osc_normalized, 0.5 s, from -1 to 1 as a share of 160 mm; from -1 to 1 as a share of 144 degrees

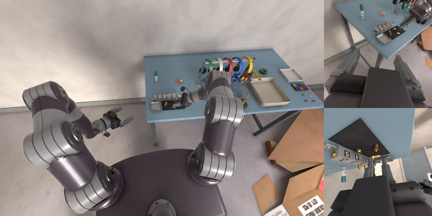R 520 -207 65, 30 63 -71, -91 41 -2, 22. L 444 137 149, 56 -69 -45, -79 -62 -3, 94. Camera 12 -13 841, 53 -10 -84, -18 -98 0

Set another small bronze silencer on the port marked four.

[-0.006, -0.007, -0.091, 0.039, -0.015, -0.089, 0.53, 0.000, 0.000, 0.000, 0.000, 0.000, 0.000, -1.00]
